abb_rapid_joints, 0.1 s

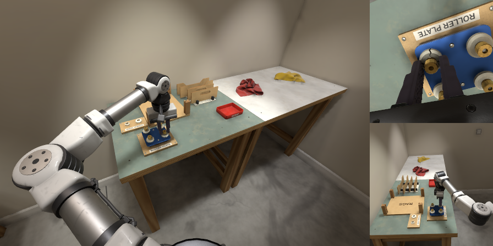R joints -73 96 79 99 82 99 121, 709 200 76, 1 0 -100, -53 85 -1, 23. Torso joints 558. Base. Camera 254 17 510, 76 15 -63, 19 -98 0
MoveAbsJ [-73.2,96.1,79.0,99.4,82.4,99.2,120.7], vmax, fine, tool0;
g_MoveTo 22.6;
Set_torso [557.6];
Set_base [0.0,0.0,0.0];

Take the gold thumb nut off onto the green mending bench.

MoveAbsJ [-73.2,96.1,79.0,99.4,82.4,99.2,121.7], vmax, fine, tool0;
g_MoveTo 0.0;
Set_base [-0.1,0.2,0.0];
